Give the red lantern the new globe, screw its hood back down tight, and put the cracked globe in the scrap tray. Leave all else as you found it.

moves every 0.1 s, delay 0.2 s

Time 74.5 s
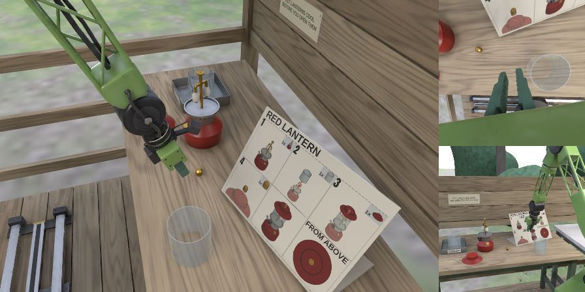C542 R477664392530594517547501412017e417499358

R500522484
R500513493
hold
hold
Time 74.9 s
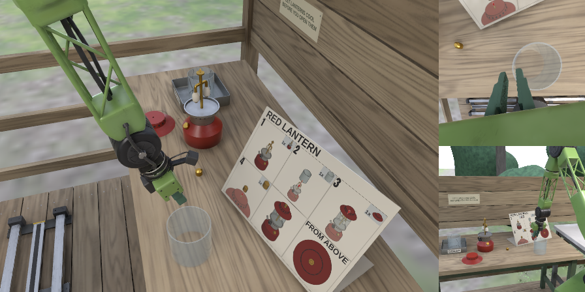C542 R477673383530594515545500411017e425504357

R500500501
R500502501
R501511501
R501521502
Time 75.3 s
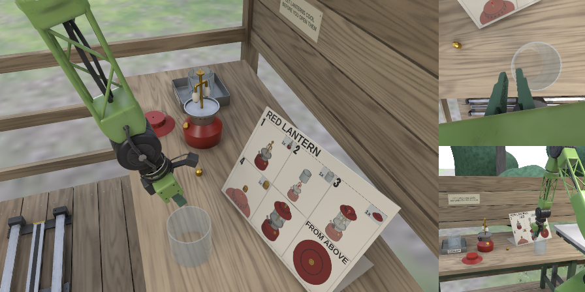C542 R477673383530594515545500411017e425504357

R501526502
R500524501
R500522501
R500519501
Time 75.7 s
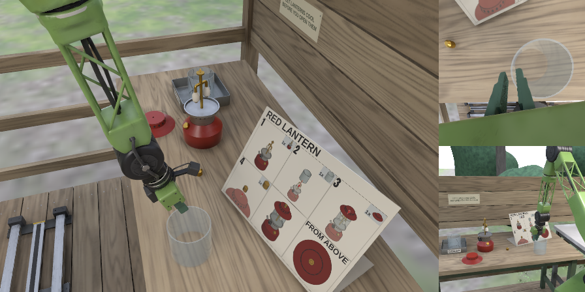C542 R477683384530594515545500411017e433511362

R500511500
hold
hold
R500500500500500500483
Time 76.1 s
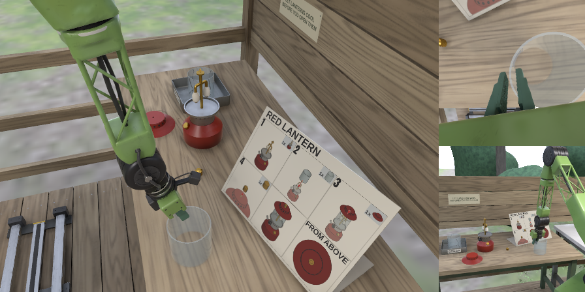C542 R477688384530594515545500411017e437516364

hold
hold
hold
hold
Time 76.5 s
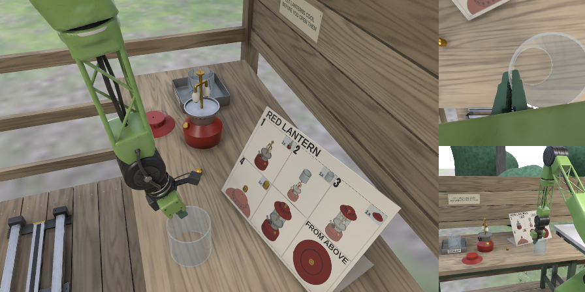C542 R477688384530594515545500411004e437516364

hold
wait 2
R500489507500499500500
R500478515500498501500
R499470526500497500500
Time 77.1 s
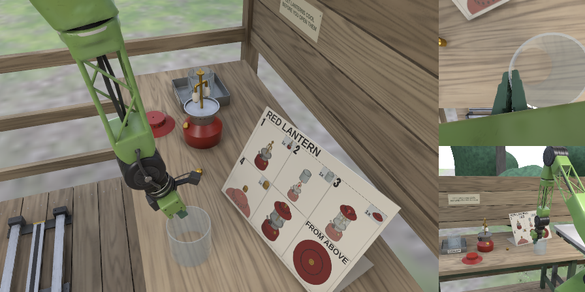C542 R477688384530594515545500411004e435514364

R500467535500496500500
R499466540500495500500
R500467542501495500500
R501468543501495500500
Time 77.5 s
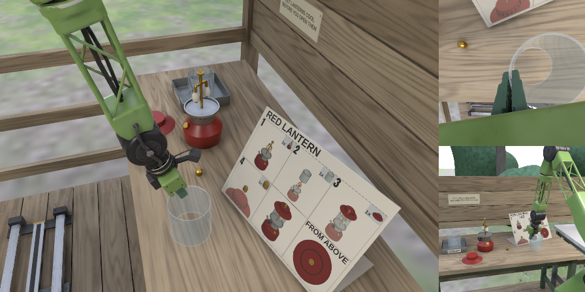C542 R477675397528594517550500413004e422506366

R500468543500495500500
R500468543500495500500
R500469544500495500500
R500470544501495500500
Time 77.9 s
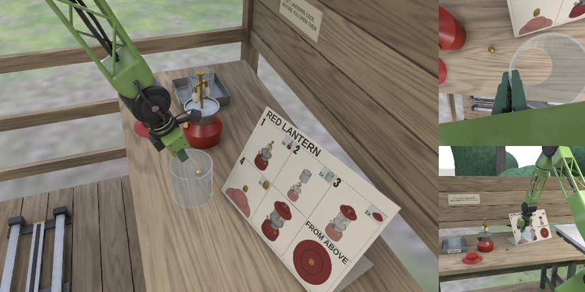C542 R477660416527594519556501417004e411501370

R500469543501495499500
R500469543500495499500
R500469543499495499500
R501470543499495499500
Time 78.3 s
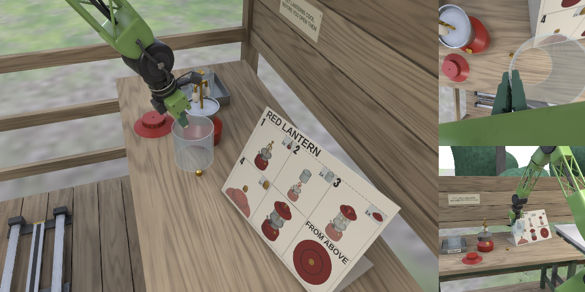C542 R476647436525594522562501422004e404498374

R500469543500495499500
R500469543501495500500
R500469543500495500500
R500471543500495499500
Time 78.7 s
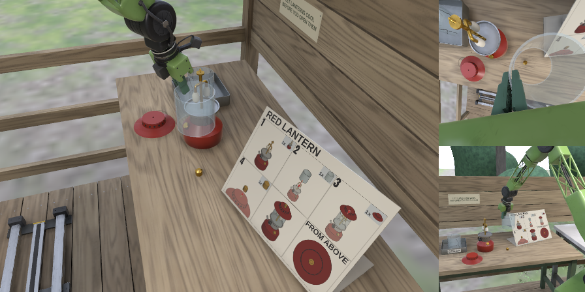C542 R476633455524594523568500427004e399498379

R500471544500495499500
R500471544500495500500
R500472545501495500500
R500476546501494499500
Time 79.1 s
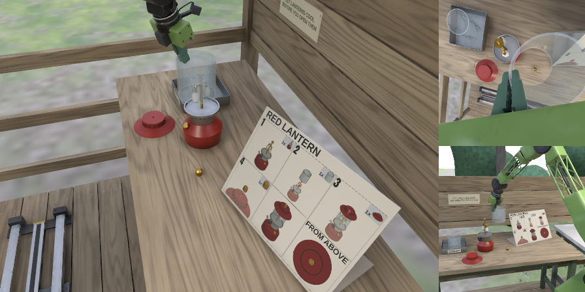C542 R476620474522595524573500432004e397501385

R500482543500495499500
R500497533500496500500
R500507519
R501508508
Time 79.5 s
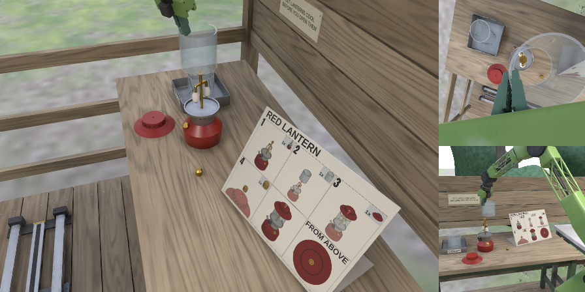C542 R475611494520594526579500438004e398506394

hold
hold
hold
R500512500
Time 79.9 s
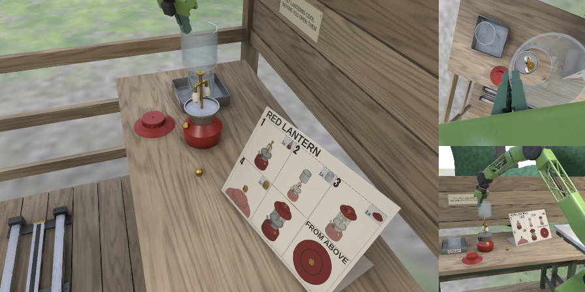C542 R475613497520594527579500439004e398508396

R500526500499500499500
R501540500
R500547500
R500550500
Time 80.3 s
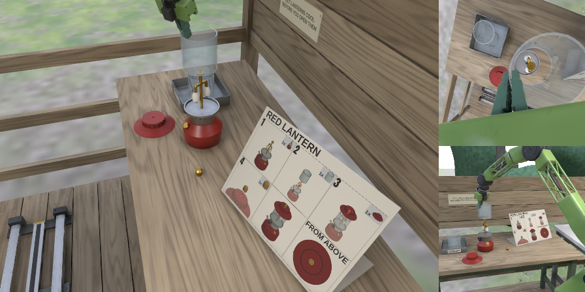C542 R476622497520594526579500439004e400511399

R500550500
R500543499
R500535499
R500524500
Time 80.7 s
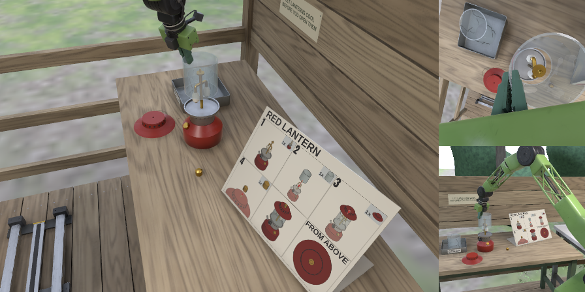C542 R476641497521594526579499439004e404517405

R500516500
R499511499
R499510499
R500506500
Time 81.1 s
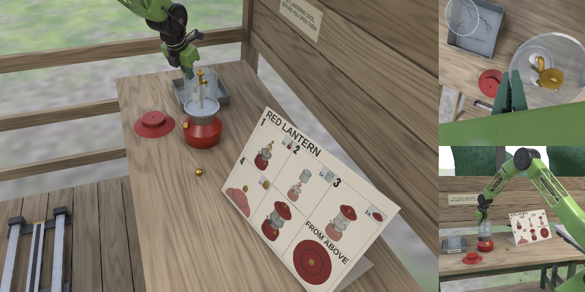C542 R476654497521594526579499439004e408522409

hold
hold
hold
R500500500500500500511
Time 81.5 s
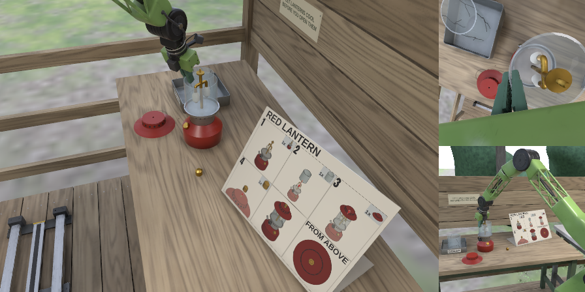C542 R475656497521594526579499439004e408523410

hold
hold
hold
hold
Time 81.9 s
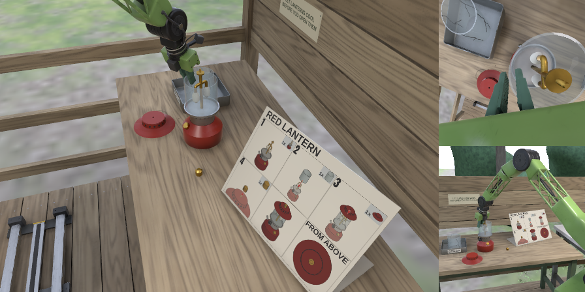C542 R475656497521594526579499439017e408523410

hold
R500487500
R499473500500499500506
R495459501
R488458502500499500527
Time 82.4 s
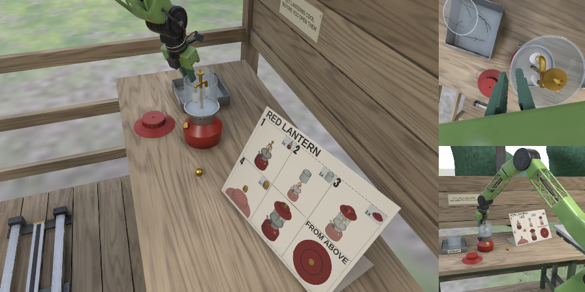C542 R476652497521594526579499439017e408522409

R473478505500497500500
R462504508500495500533
R462527508500495500500
R465537507500496500521
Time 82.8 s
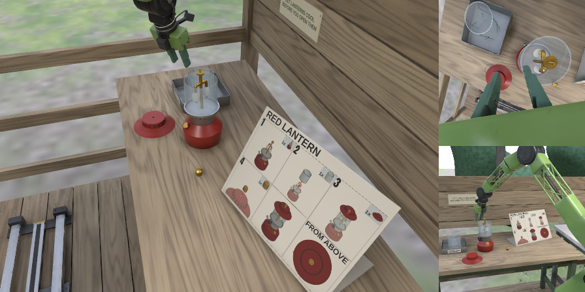C542 R464641499520594527582499443057e399514405

R468543506500496500500
R469545506500496501522
R471545505501497501500
R473546506501497500517
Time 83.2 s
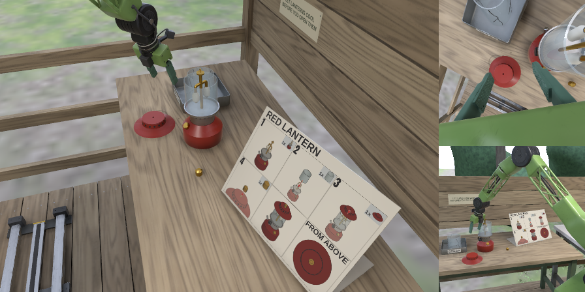C542 R450659502518594528586500448086e395519413

R476547505500497500500
R480545504500498500504
R487537502500499500500
R494527501500499500500
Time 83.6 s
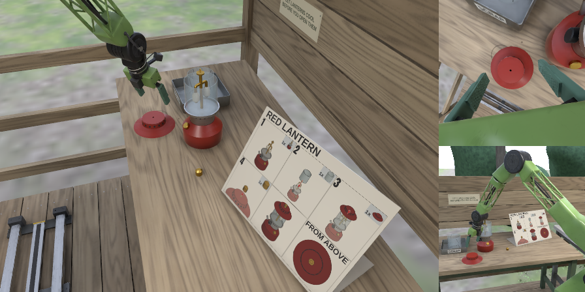C542 R439680504517594530588500452104e395528424

R498514500
R499505500
hold
hold
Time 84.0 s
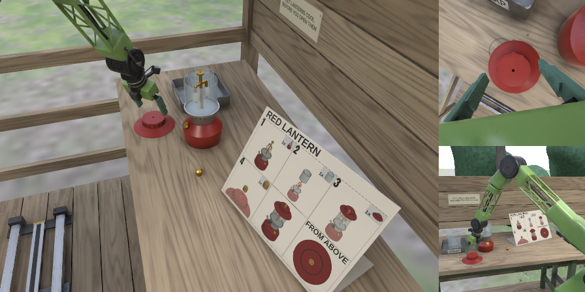C542 R437687504516594530588500452104e396533428

R500508500
R500517500
R500522500
R500521500
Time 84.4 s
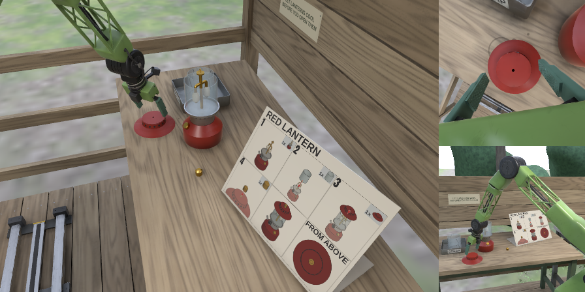C542 R437691504516594530588500452104e397535429

R500519500
R500516500
R500509500
hold
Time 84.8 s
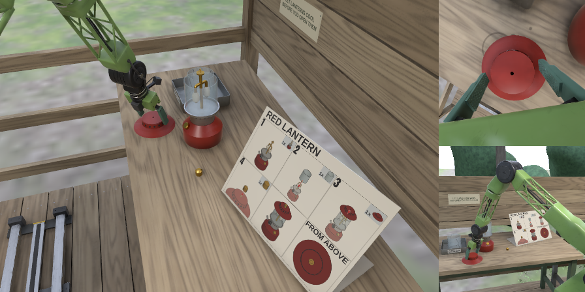C542 R437699504516594530588500452104e399541433

hold
R500499500500500500460
R500500500500500500460
R500500500500500500460
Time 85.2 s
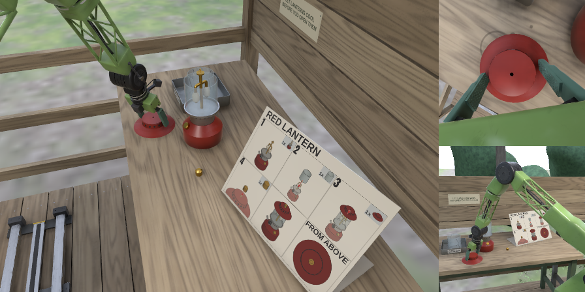C542 R437700504516594530588500452104e399541434

R500500500500500500460
R500500500500500500490
R500500500500500500490
R500500500500500500490
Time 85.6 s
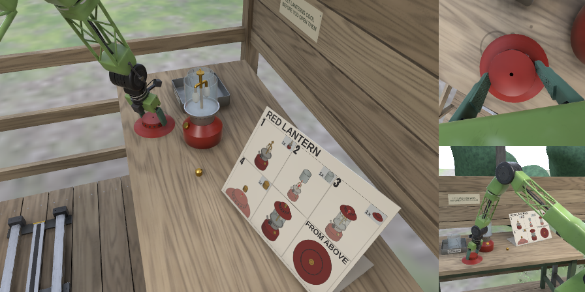C542 R437700504516594530588500452089e399541434

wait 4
R501488500
R502475500
R505462501
R509455503500501500500
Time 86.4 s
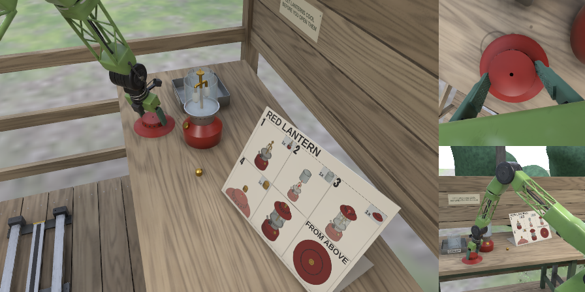C542 R438697504516594530588500452089e398537431

R512451503
R514451504500501500500
R516453505500502500500
R516452505
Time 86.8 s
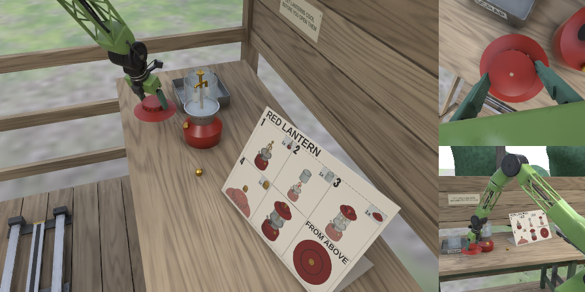C542 R442677505517594530587500452089e395526422

R517452505500501500500
R517453506500502500500
R518453506
R519453506500501500500
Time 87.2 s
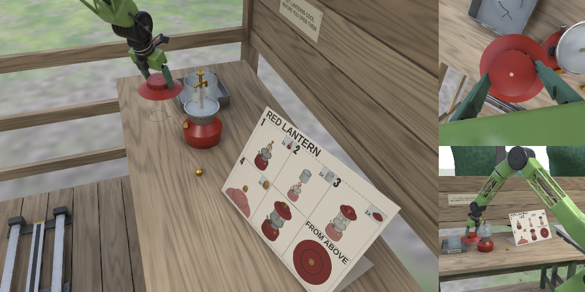C542 R449656508517594529586500449089e394519414

R519455506501502500500
R517458505
R513466504500501500500
R510476503
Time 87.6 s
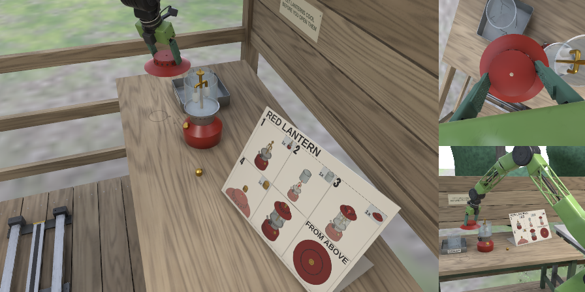C542 R457635510518594529585500447089e394514408

R505488502
hold
R500499501
hold
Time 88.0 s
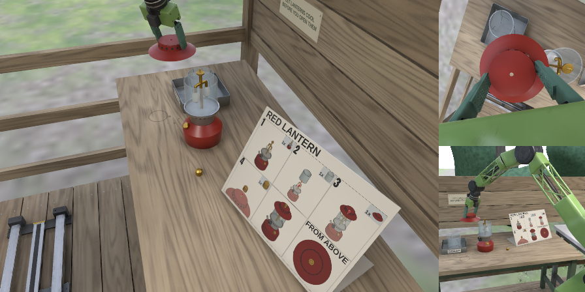C542 R461627511518594529585500447089e394513407

hold
hold
R510500490500502500500
R520500479500504500500
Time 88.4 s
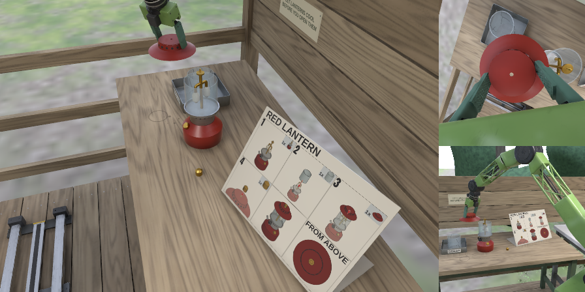C542 R461626512518594529585500447089e394513407

R530499470500505500500
R534500465500506500500
R537502462500507500500
R536504464500506499500
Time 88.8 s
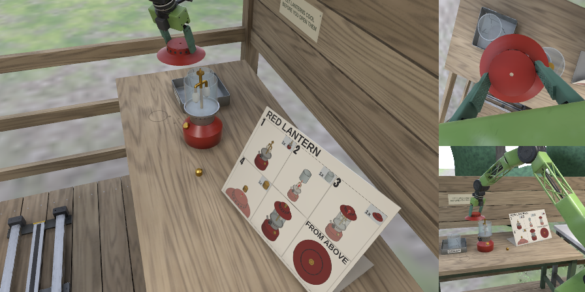C542 R473627500520594527580500440089e400511401

R525515474500504499500
R514525485500503500500
R506526494
R501520498
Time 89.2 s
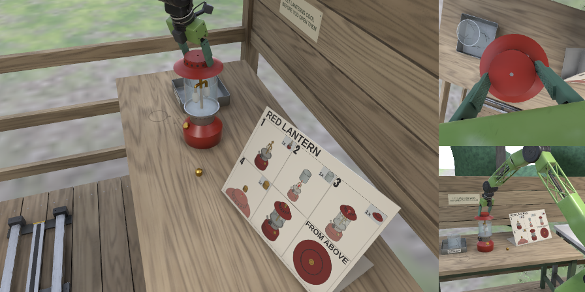C542 R484633488522594526576500435089e407512397

R499513501
R499510501
R500510500
R500509500
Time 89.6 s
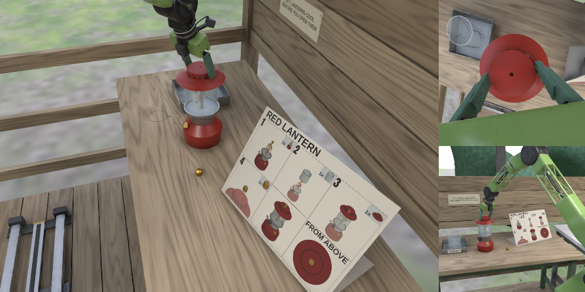C542 R485640488522594526576500435089e409515399

R500505500
hold
hold
R500501500500500500515
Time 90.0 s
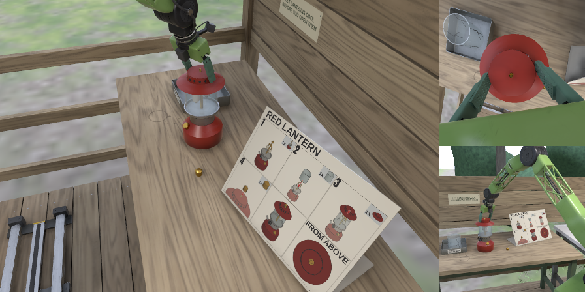C542 R485643488522594526576500435089e409516400

hold
hold
hold
hold
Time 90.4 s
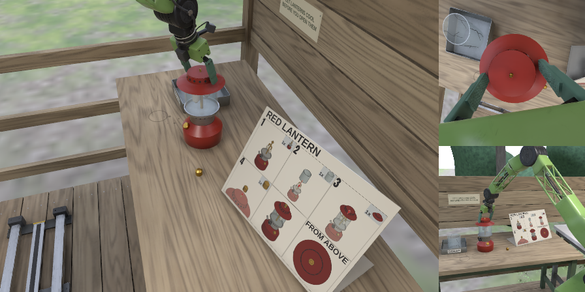C542 R485643488522594526576500435104e409516400

hold
R500488500499500500500
R499474499499500501500
R499461498499501502500
R500459494498501502486
R499474480496502503500
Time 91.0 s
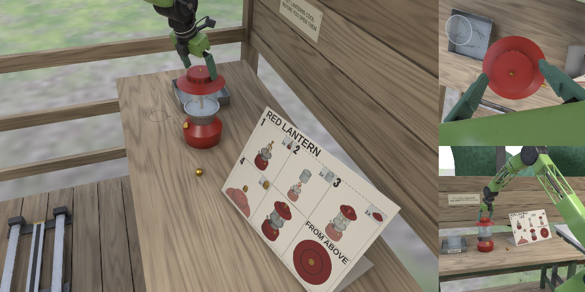C542 R484635487521594525576500434104e407513397

R499495465496503504476
R500516460496503504500
R499529460496502504488
R499536463497502504500
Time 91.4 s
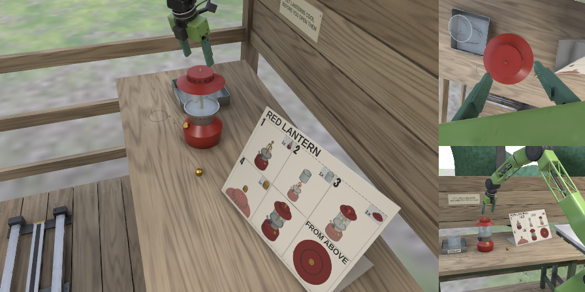C542 R484627476518596520573500432078e406508390

R500536462497502504483
R499535462496502503500
R499536462496502503485
R499537464497502503500
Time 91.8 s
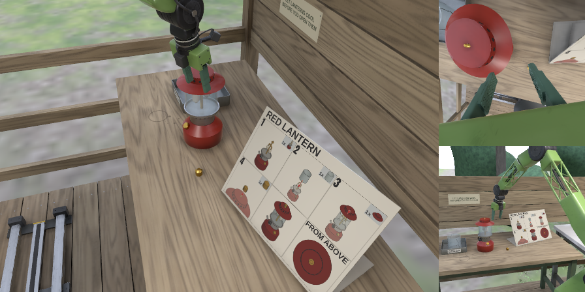C542 R484643459513598514571501430054e412509387

R499539467497502504492
R498544474496502504500
R499547481496502503500
R499549489496502503500
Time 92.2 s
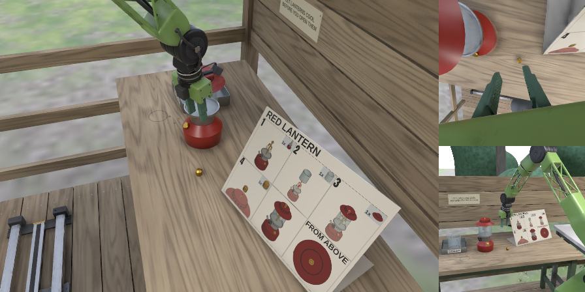C542 R484660444508599509569501427038e420514387

R499550495497502503500
R499550498497502503500
R499545498497502503500
R499537499497501503500
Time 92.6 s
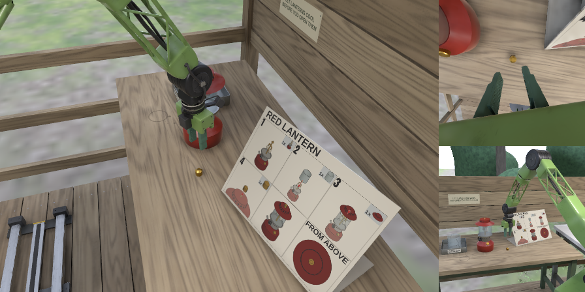C542 R483682440503600504566501425038e431527394

R499526500
R500513500
R500504500500501500500
R500500500
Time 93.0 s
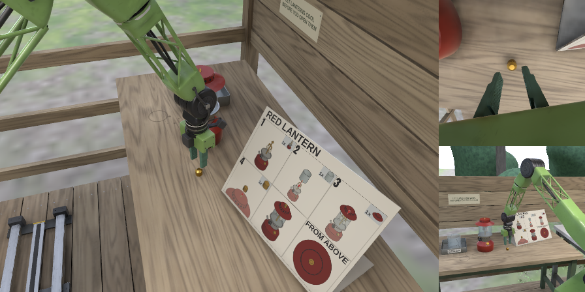C542 R483697439500600500565500424038e436536399

hold
R500501500
R499512500
R499523499
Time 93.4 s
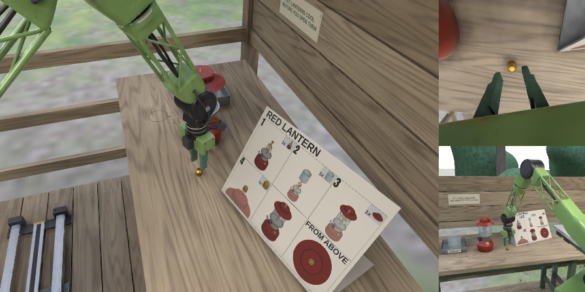C542 R483697439500600500565500424038e436536399

R500526500
R500522500
R500513500
hold
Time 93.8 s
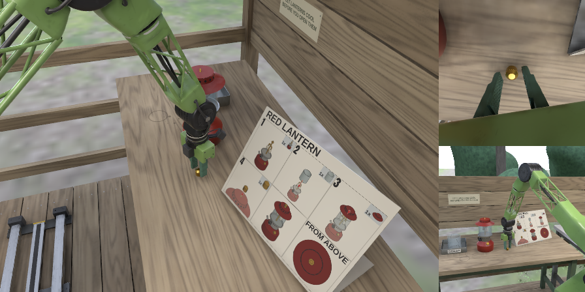C542 R483707439500600500565500424038e440543403

hold
R500500500500500500462
hold
R500500500
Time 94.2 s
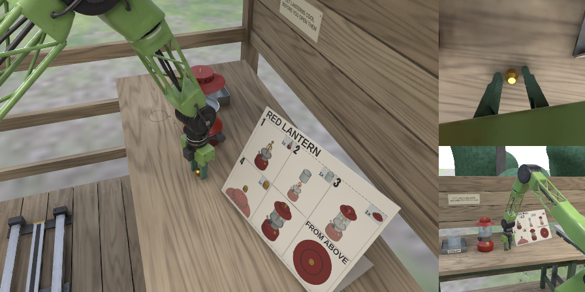C542 R483708439500600500565500424035e440544403

hold
hold
hold
hold
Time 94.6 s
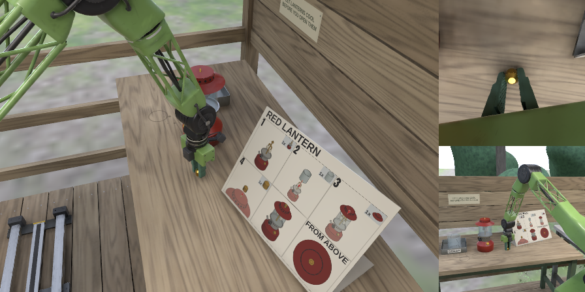C542 R483708439500600500565500424022e440544403

hold
R500489500500495500500
R500477500500490500500
R500465500500487500500
R500459501500484500500
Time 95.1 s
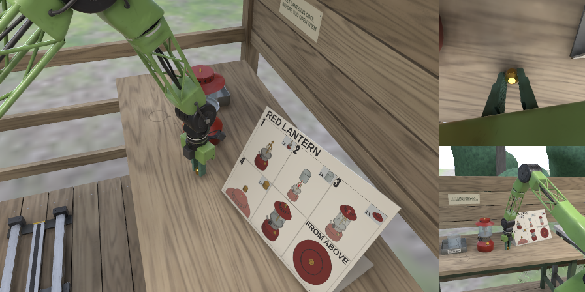C542 R483703439500600500570500429022e438540401

R500456502500482500500
R500456503499482500500
R500459506499482500500
R500460508500482500500
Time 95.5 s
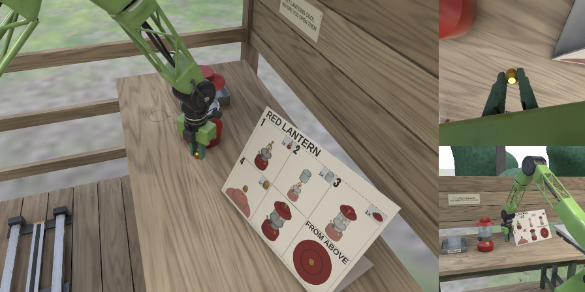C542 R483685440500600500587500450022e431528395

R501462510500482501500
R501463512500482501500
R500466515500482500500
R500466518500482500500
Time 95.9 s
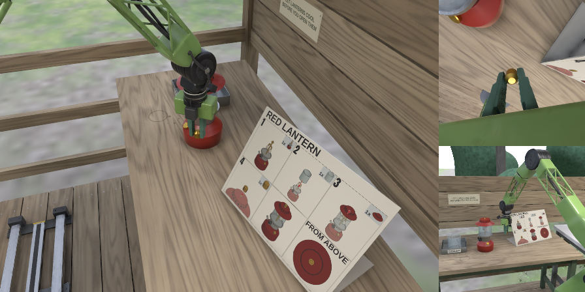C542 R483667444500600500597500476022e424520392

R501469520500482500500
R501471522500482500500
R501471524500482500500
R501472526500482500500
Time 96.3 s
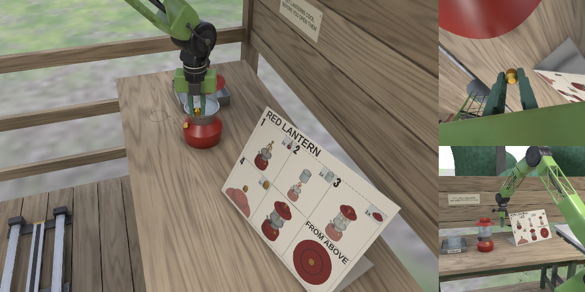C542 R483653453500600500600500504022e418516392

R501475529500482500500
R501476531500482500500
R502478533500482500500
R501479534500482500500
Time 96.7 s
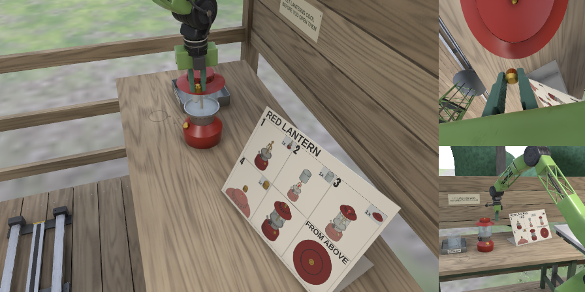C542 R483641466500600500595500532022e415517396

R501481535501483500500
R501482535501484500500
R502486529500486500500
R501491521500490500500
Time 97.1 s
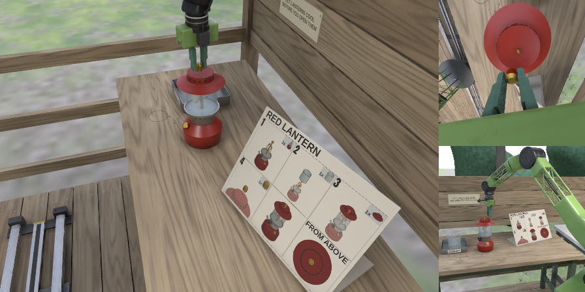C542 R484632481500600500583500556022e414521403

R500495510
R500499503
hold
hold
